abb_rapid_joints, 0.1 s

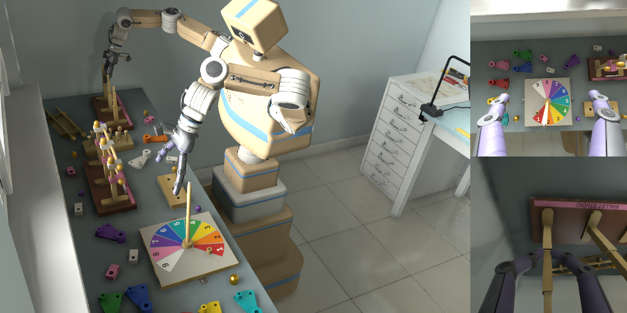R joints 120 64 -124 58 -66 19 -3, 473 -607 123, 35 4 -94, 0 100 4, 6, tips 0 -14 145, 0 9 144. L joints 151 37 -134 86 -71 29 -137, 498 377 313, 37 0 -93, 0 -100 0, 126, tips 0 75 146, 0 -74 147. Torso joints 378. Base. Camera 789 1264 1051, -40 -71 -58, -90 43 9
T_ROB_R: MoveAbsJ [119.6,64.1,-123.6,57.6,-66.1,19.0,-2.7], vmax, fine, tool0;
T_ROB_R: g_MoveTo 6.2;
T_ROB_R: Set_thumb [0.0,-13.8,144.8];
T_ROB_R: Set_index [0.0,9.0,144.3];
T_ROB_L: MoveAbsJ [150.9,37.0,-133.8,85.8,-71.3,28.7,-137.1], vmax, fine, tool0;
T_ROB_L: g_MoveTo 126.1;
T_ROB_L: Set_thumb [0.0,74.6,146.0];
T_ROB_L: Set_index [0.0,-74.0,146.6];
Set_torso [377.5];
Set_base [0.0,0.0,0.0];

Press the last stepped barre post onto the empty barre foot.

T_ROB_R: MoveAbsJ [119.6,64.2,-123.6,57.7,-66.2,18.9,-2.8], vmax, fine, tool0;
T_ROB_R: g_MoveTo 11.2;
T_ROB_R: Set_thumb [0.0,-17.4,144.8];
T_ROB_R: Set_index [0.0,12.5,144.3];
Set_base [-0.1,-0.1,0.0];
